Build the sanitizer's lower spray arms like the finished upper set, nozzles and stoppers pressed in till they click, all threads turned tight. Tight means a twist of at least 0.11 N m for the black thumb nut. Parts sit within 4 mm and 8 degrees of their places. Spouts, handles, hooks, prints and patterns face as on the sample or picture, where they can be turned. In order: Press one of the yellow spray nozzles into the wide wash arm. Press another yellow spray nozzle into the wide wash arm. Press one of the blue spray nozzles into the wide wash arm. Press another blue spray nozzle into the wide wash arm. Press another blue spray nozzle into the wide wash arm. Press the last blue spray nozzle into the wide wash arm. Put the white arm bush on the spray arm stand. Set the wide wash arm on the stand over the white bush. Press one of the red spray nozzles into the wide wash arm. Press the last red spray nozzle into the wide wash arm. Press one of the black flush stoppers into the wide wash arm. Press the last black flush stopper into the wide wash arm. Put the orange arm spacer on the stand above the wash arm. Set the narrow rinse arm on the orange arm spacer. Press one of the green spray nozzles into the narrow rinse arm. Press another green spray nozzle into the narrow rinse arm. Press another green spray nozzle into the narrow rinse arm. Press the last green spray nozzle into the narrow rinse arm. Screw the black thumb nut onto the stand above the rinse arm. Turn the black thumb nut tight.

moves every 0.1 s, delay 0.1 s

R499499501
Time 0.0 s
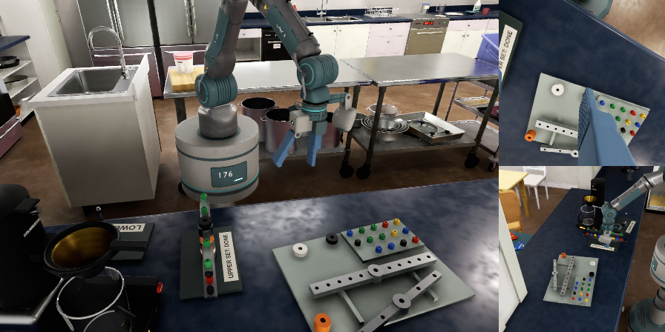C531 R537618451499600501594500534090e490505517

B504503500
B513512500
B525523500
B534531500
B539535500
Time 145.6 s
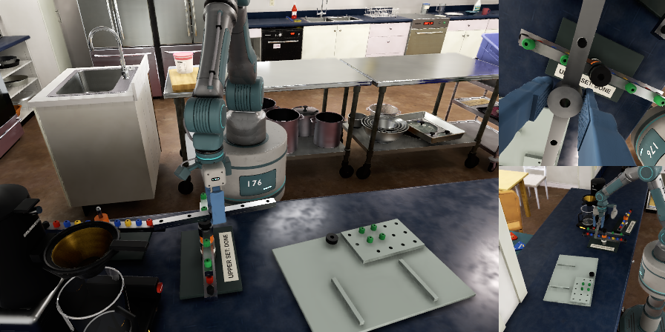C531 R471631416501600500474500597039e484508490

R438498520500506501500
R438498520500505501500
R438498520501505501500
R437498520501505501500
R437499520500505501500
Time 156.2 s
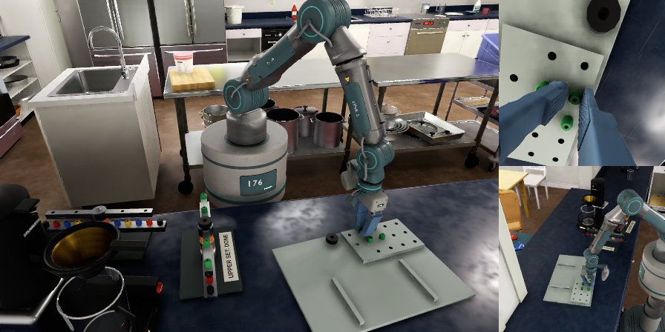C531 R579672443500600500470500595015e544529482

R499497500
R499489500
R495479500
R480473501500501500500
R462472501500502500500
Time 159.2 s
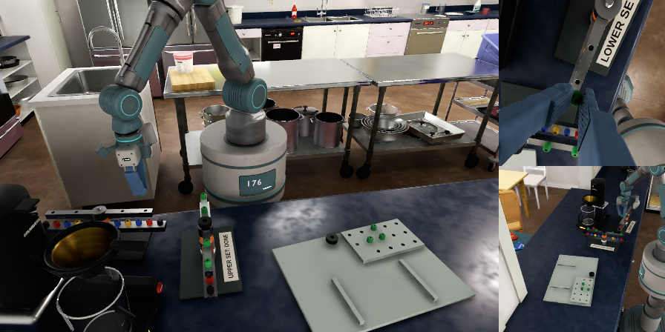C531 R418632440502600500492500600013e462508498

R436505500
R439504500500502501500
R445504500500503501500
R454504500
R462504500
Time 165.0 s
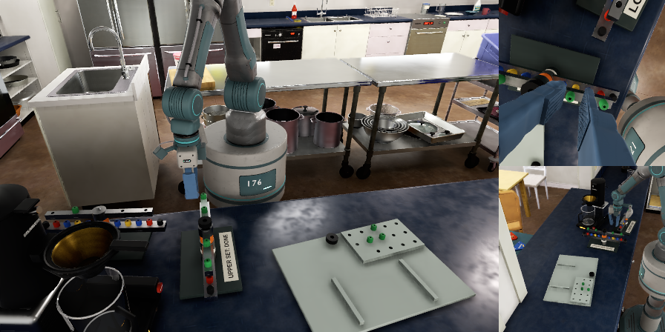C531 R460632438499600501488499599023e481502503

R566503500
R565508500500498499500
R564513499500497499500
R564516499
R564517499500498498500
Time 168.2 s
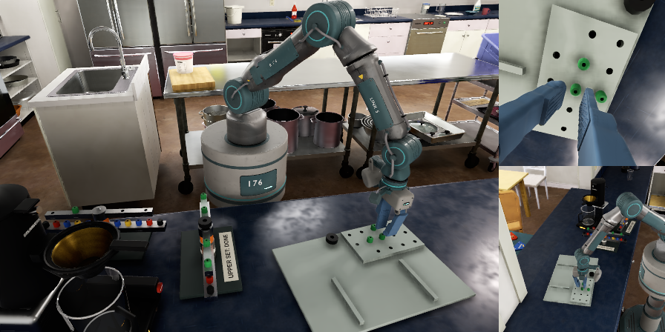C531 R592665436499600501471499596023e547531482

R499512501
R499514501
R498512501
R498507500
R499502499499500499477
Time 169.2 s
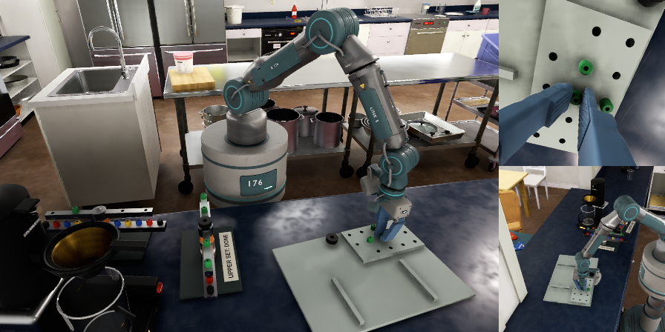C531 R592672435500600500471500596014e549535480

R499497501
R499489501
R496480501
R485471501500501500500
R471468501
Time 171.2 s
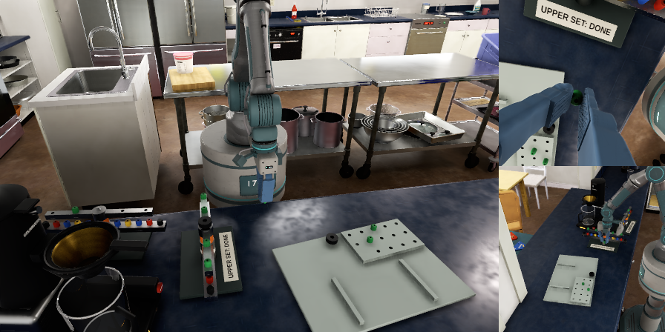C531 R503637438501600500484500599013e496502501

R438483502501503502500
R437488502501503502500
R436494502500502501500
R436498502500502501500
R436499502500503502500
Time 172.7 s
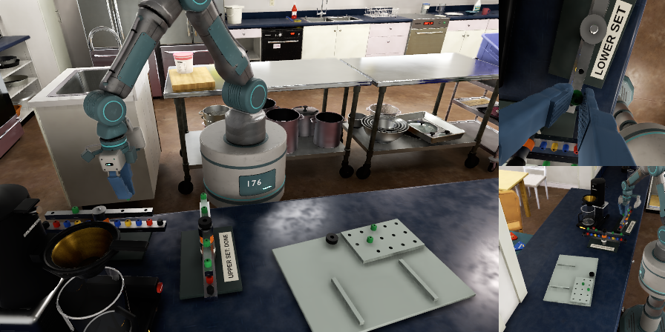C531 R409635440502600501498499600013e456511496

R492503501
R497500501
hold
hold
hold
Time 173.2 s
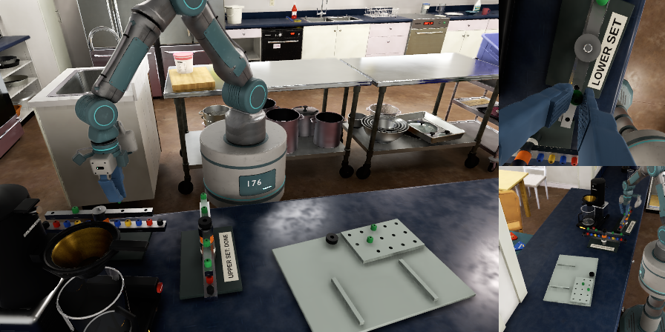C531 R404637440500600501499499600013e454513495

hold
R502499502
R503499502
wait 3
R501509502
R501518502499499499500
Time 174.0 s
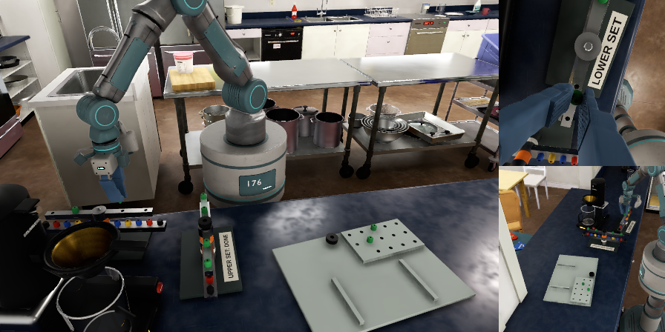C531 R405638440500600501499499600013e454513495

R501518501
R500512501500499500500
R501511502
R502512502
R502514503
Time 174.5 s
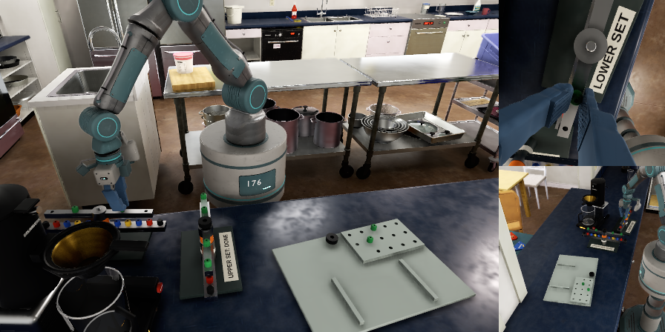C531 R405646440501600500497500600013e451516491

R502517503
R502514503
R502513502
R501506501
R500498501
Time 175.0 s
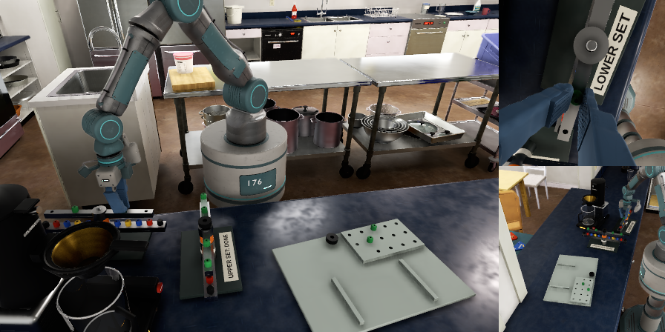C531 R405647440500600499497501600013e450517491

R500497501
R500497501
hold
hold
hold
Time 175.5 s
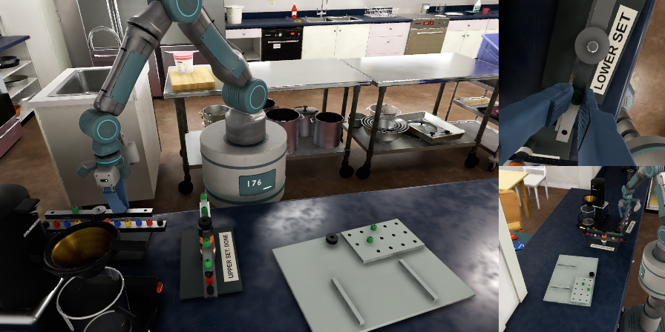C531 R405646440501600500497500600013e450517491

R501498502500500500510
R501498502500500500509
hold
hold
R501498501
R500493501
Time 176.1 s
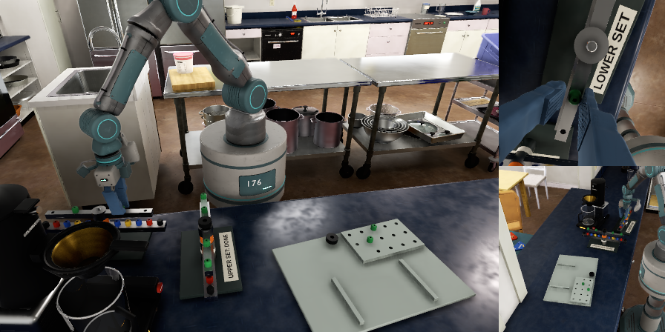C531 R405646440501600501497499600023e450517491

R502486502
R514479502
R530476501500499500500
R547479499500498500500
R559485499500497500500
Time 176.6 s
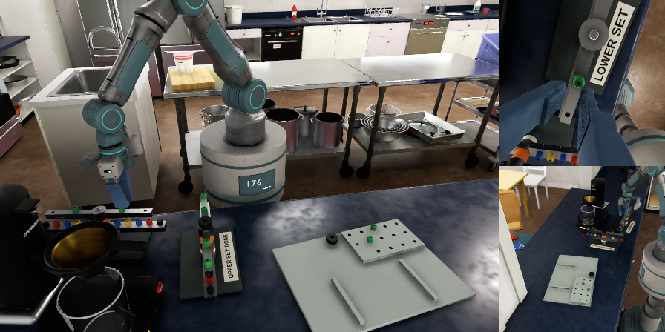C531 R411639440501600500497500600023e456512495

R564488499500497500500
R564489498500497500500
R565491499500497499500
R565493499500497499500
R565496498500497499500
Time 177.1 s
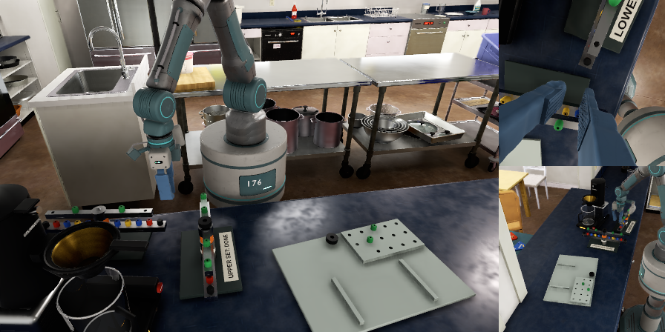C531 R444633439500600501491499600023e474504501

R566498498
R566500499499498498500
R566501499499497498500
R565508498500497499500
R564514498500497499500
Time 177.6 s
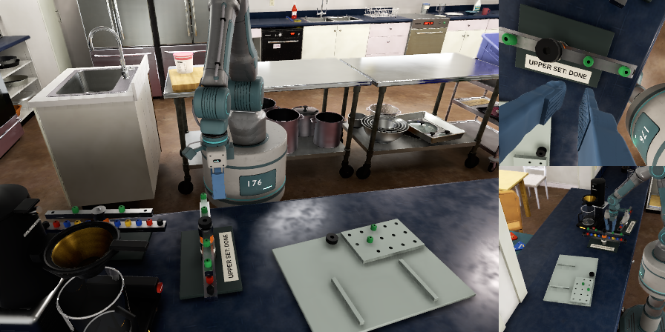C531 R478632438500600500487500599023e488501504

R563518498500497499500
R563518498500497499500
R563518498500497498500
R563518498499497498500
R563519499500497499500
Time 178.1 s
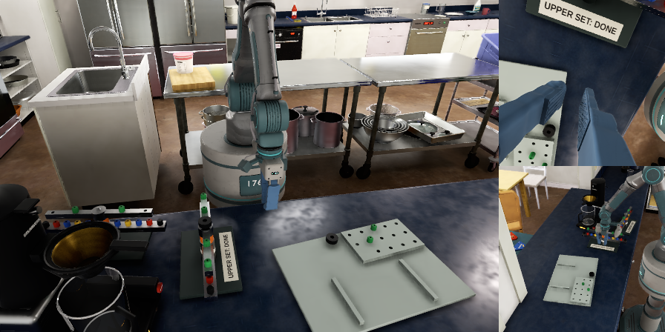C531 R511641436499600501481499598023e501505496

R563518498500497499500
R563518498
R563519498500498498500
R563519498500497498500
R562518498499497499500
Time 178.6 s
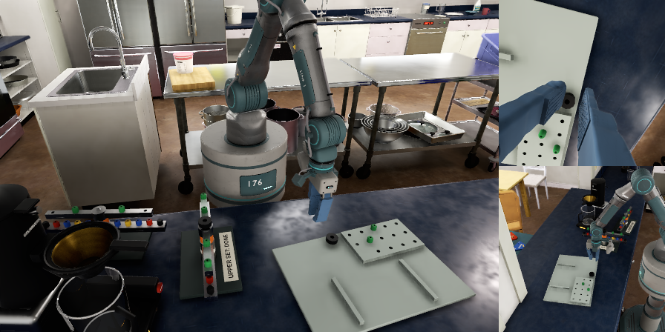C531 R545651435499600501477499597023e519513487

R558517498499497499500
R553516498
R544514498500498498500
R536512499
R525510499500499499500
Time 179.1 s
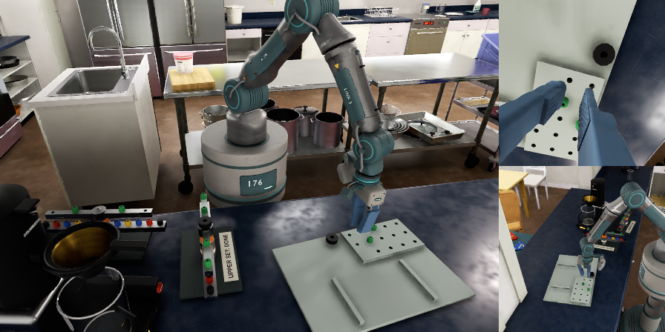C531 R574660433499600500472499596023e537524482

R516508499500499499500
R508505499
hold
hold
hold
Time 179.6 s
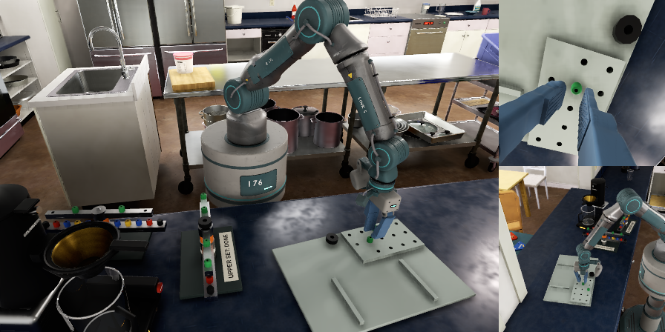C531 R583665433500600501471499596023e542529481

hold
hold
R497498500
hold
hold
hold
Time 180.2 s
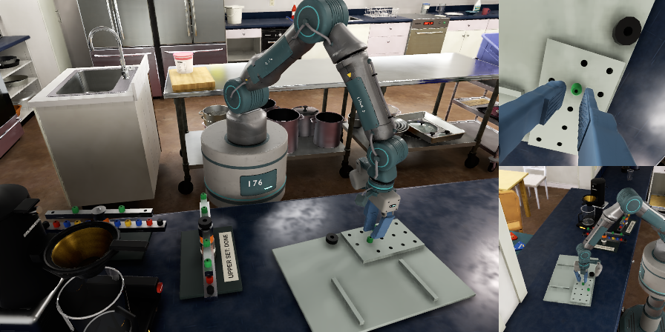C531 R582664433500600500471500596023e542529481

R499507501
R498514502
R498516502
R499513501
R499508500
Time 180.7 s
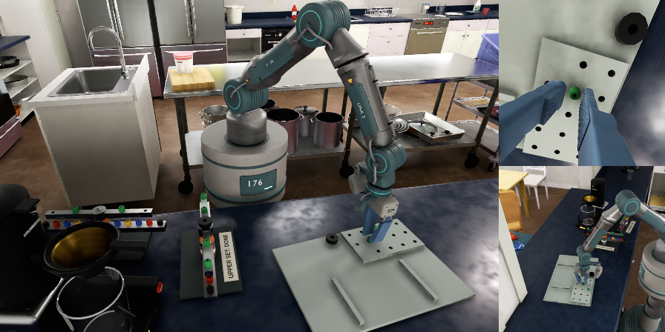C531 R582669433500600501471499596023e543531479

R499502499500500500477
hold
R499499500
hold
hold
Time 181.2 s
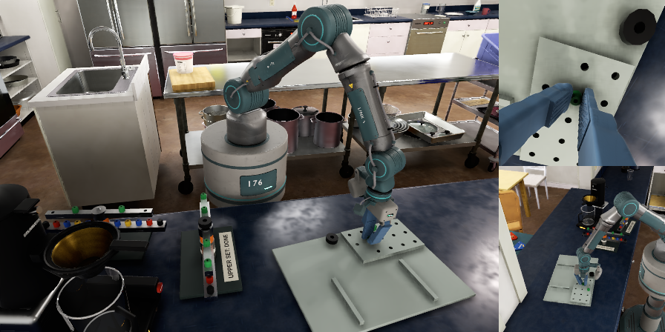C531 R582672433500600501471499596013e544533478

hold
R499498501
R499489501
R495479501
R479472501
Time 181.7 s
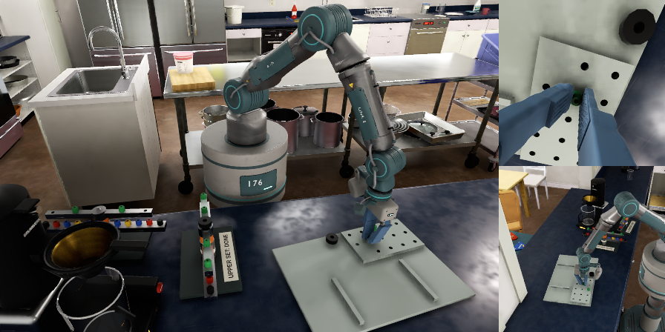C531 R582670433500600501471499596013e544532478

R461471502500501500500
R446473502500502500500
R439476502500503501500
R436478502
R436479503500502501500
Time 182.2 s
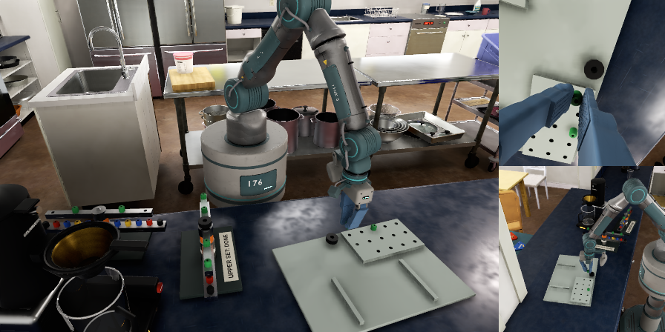C531 R561657433501600500473500596013e529519484

R436478503500502501500
R436478503500502501500
R436478502500503501500
R436478502
R436478503501502501500
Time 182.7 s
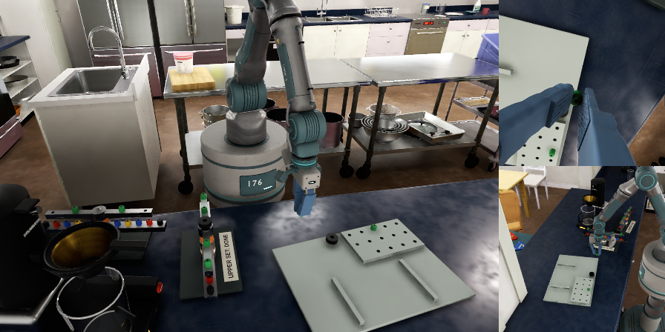C531 R528646434501600500477500597013e508508491

R437479503501503502500
R437479502500503502500
R437478502500502501500
R436479503500502501500
R435482503500502502500
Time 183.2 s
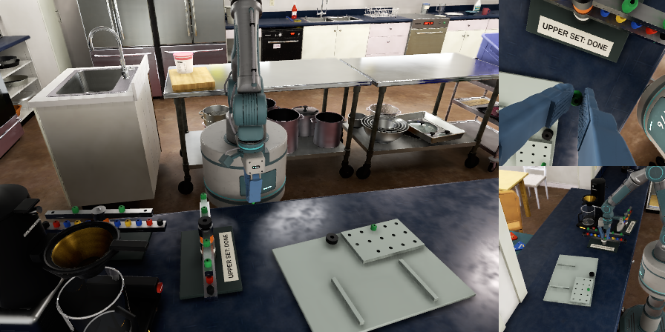C531 R494635436501600500482500598013e493502501

R435489502500502502500
R434495502500502501500
R433499502500503501500
R433499503
R433500503501502502500
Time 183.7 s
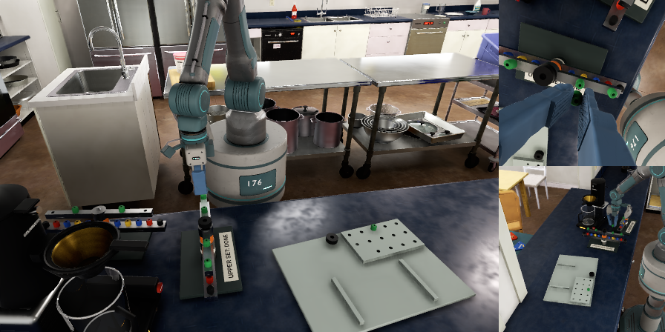C531 R459630437502600500486500599013e481502503

R433502503500503502500
R434503502500503502500
R434503503500502501500
R433504503500502501500
R433504503500503501500
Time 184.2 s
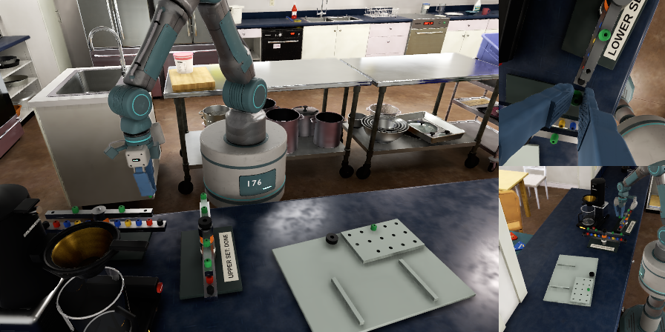C531 R424631438502600500490500600013e465507498

R433504502
R433504502500502502500
R434504503500503502500
R435504503
R438503503500502501500
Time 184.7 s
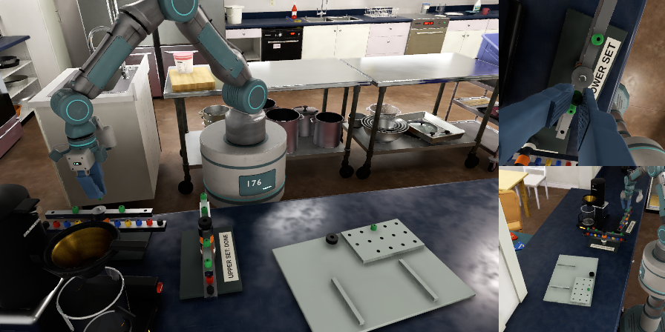C531 R389633439501600500495500600013e446518494

R443503502500502501500
R452503502500502501500
R461503502
R471504502499501501500
R481505502
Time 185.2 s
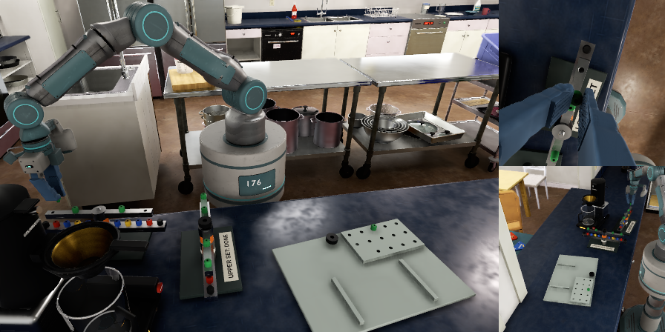C531 R360635439501600501498499600013e429532491

R491503501
hold
R501499501
hold
hold
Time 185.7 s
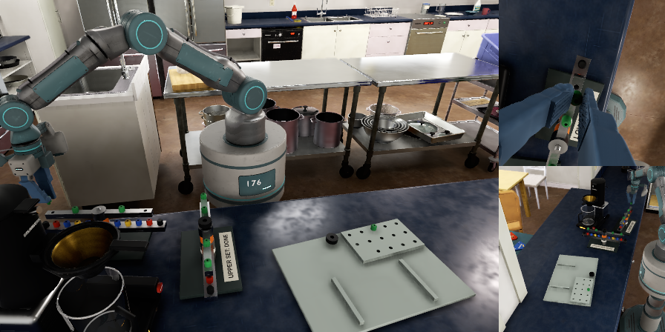C531 R355637439501600500499500600013e426536491

hold
R502499502
hold
R502498502
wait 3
R501507501
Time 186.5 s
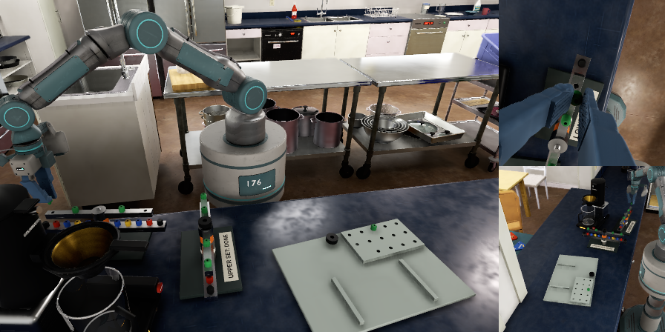C531 R356637440501600500499500600013e426536491

R501515500500501500500
R500517500
R500512501
R501510502
R501509502
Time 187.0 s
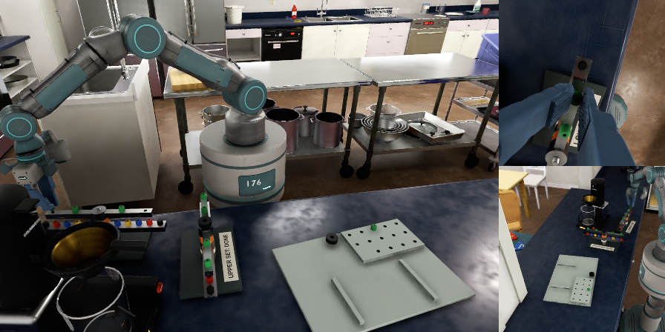C531 R355644439501600500499500600013e425539489

R501510502
R502512502
R502515502501500500500
R502517502
R502515502
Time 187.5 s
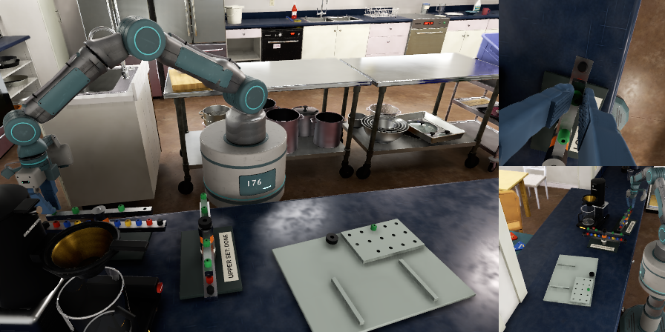C531 R355647439500600499500501600012e424540489

R502512502
R501504502
R501495501
R501494501
hold
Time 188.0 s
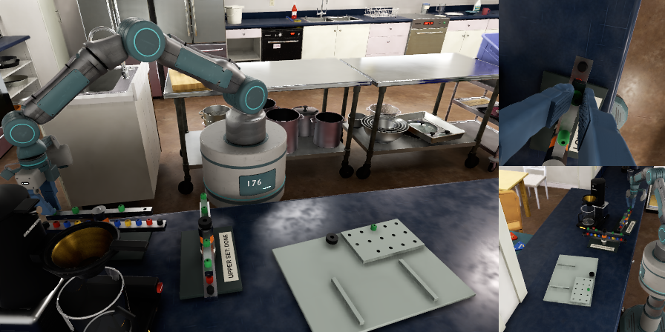C531 R355647439501600500499500600013e424541488

hold
hold
hold
hold
R501498501500500500510
hold
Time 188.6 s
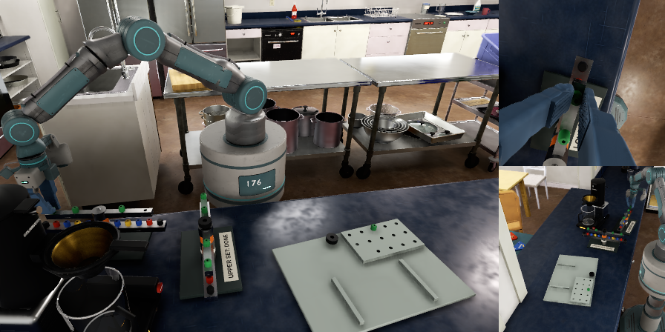C531 R355646439500600501500499600013e424540489

hold
hold
R501495502
R501489503
R508483503
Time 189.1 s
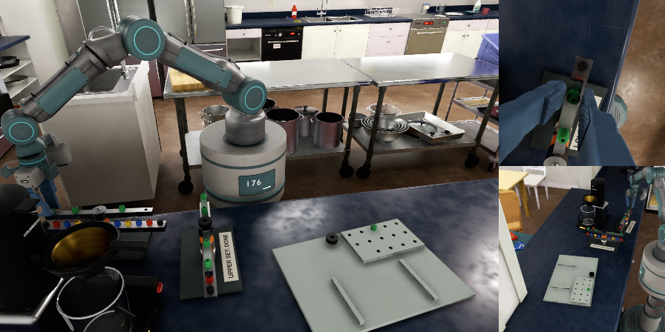C531 R355645439500600501500499600023e425539489

R522479502500499500500
R540480502
R555486503500498500500
R563492503500498500500
R564494503500498500500
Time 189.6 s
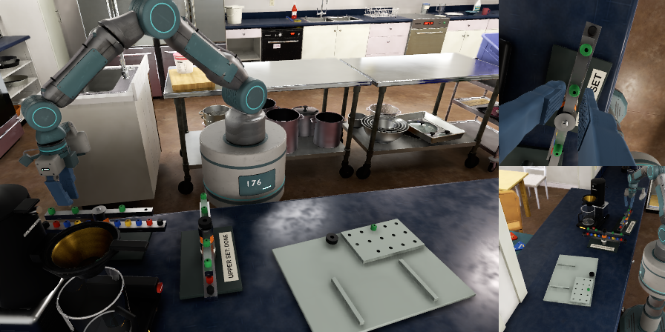C531 R374637440500600501497499600023e435527492

R564494503500497499500
R565494504
R565494504500498499500
R566494503500498499500
R566494503500497499500
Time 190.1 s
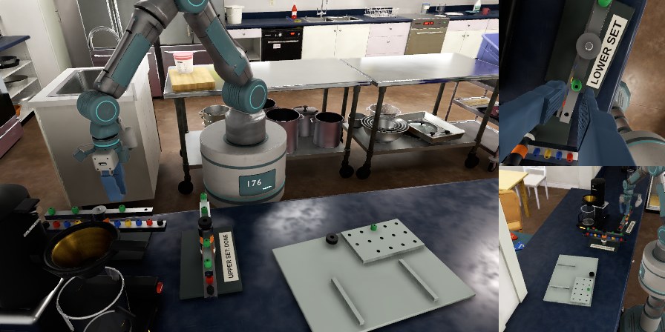C531 R409635441499600500493500600023e455512496

R565494503500497499500
R565495503500498499500
R565495502500498499500
R565496502500497499500
R565497503
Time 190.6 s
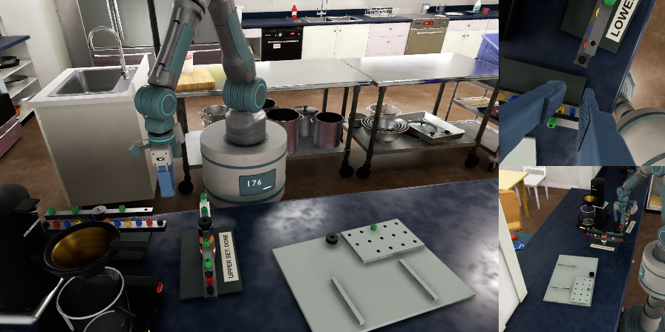C531 R443633442499600500489500599023e473503502

R566499503501498499500
R566499502500497498500
R566501502500497498500
R565505503500498499500
R564511502500498499500
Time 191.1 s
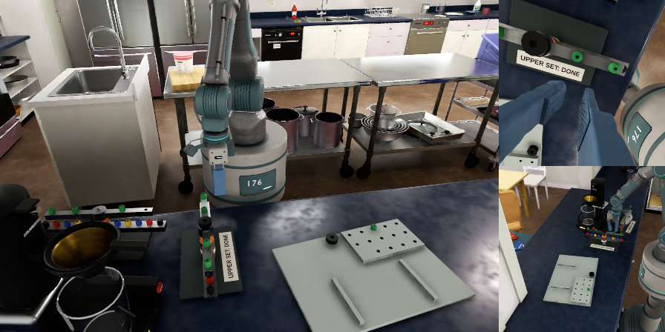C531 R478633443499600501484499599023e487500507

R564515502500498498500
R564516502500498498500
R563517502500497499500
R563517502
R564517502500498498500
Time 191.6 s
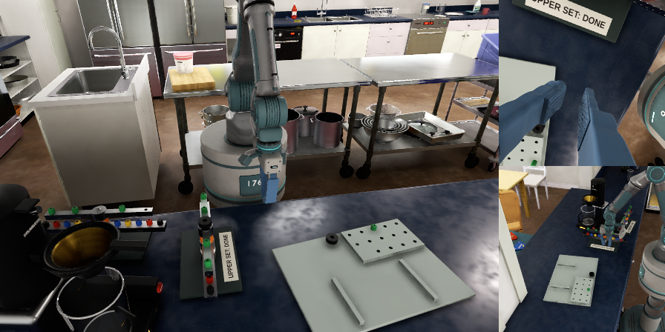C531 R511642444498600501480499598023e499502501

R564517502500498498500
R564517502500497499500
R564517502
R564518502500498498500
R563518502500498498500
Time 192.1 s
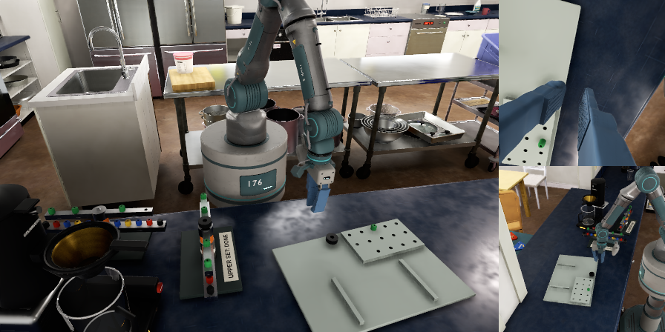C531 R545651445498600501477499597023e517509493

R563517502500497499500
R561516501
R556516501500498498500
R549514501500498498500
R541512501
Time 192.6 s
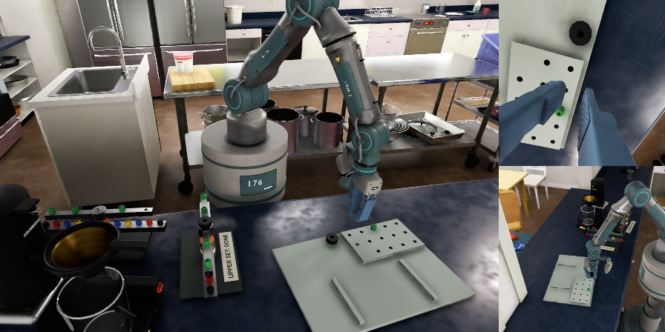C531 R576660446498600501473499596023e537520489

R531510501499499499500
R521509500
R512506500500499499500
R504503500
hold
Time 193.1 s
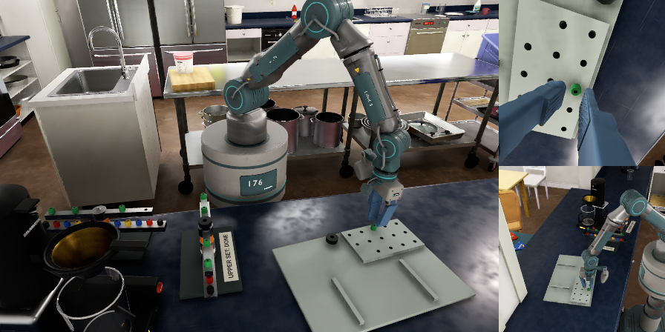C531 R589665446499600501471499596023e547527487

hold
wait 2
R498498500
R497498500
hold
hold
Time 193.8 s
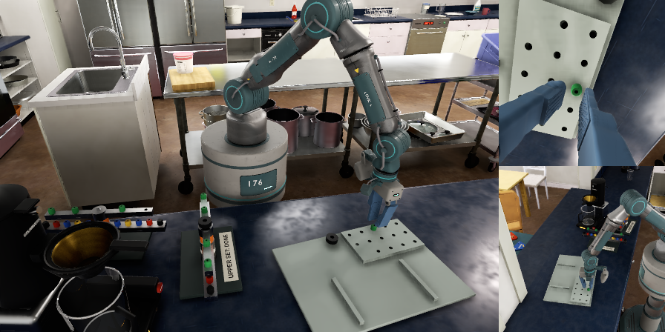C531 R589665446499600501471499596023e547527487

hold
R499505501
R499511502
R499514502
R499512501
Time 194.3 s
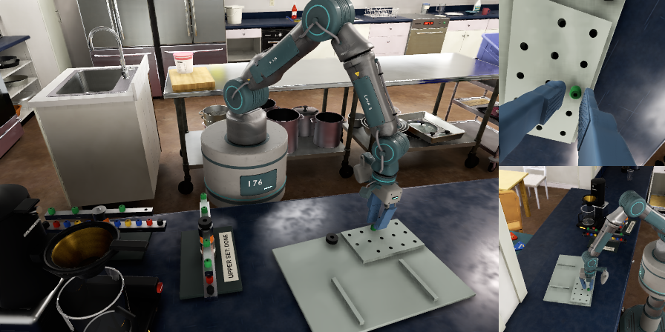C531 R589669446499600501471499596023e548529486

R499507500
R499503499500500499477
hold
hold
hold
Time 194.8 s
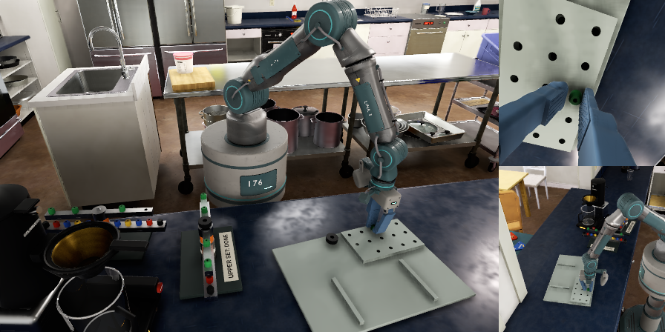C531 R589672445500600501471499596015e549531484

hold
hold
R499497500
R498488500
R495479501
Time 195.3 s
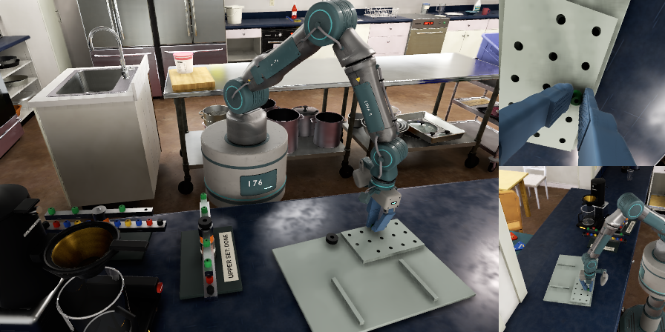C531 R589671445500600501471499596013e549531485

R479473501499501500500
R461473499500502500500
R447475498500503500500
R439478498500503501500
R436480499500503501500
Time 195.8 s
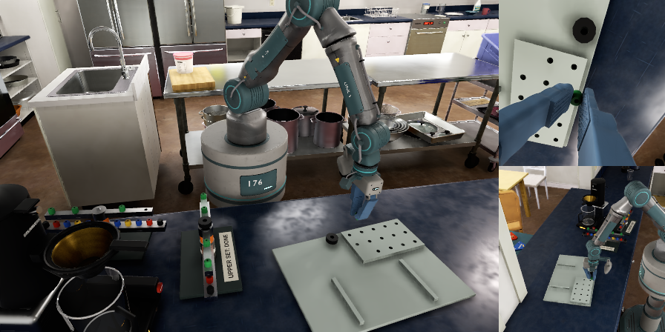C531 R572659445501600500474500597013e537520488

R436480499500503501500
R436480499500503501500
R436480499501503501500
R436480499500503501500
R436480499500503501500
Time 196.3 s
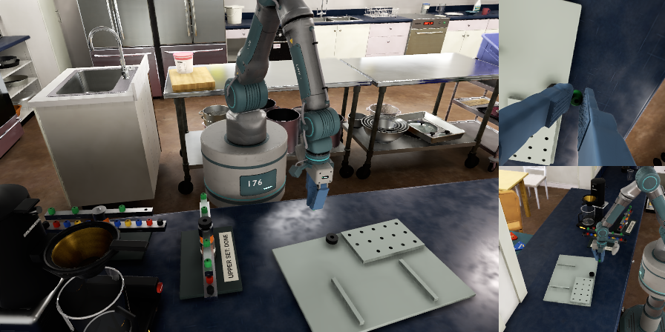C531 R538648444501600501479500598013e516508493

R436480499500503501500
R436481498500503502500
R436481498500503502500
R437480498500503502500
R437480499500503501500
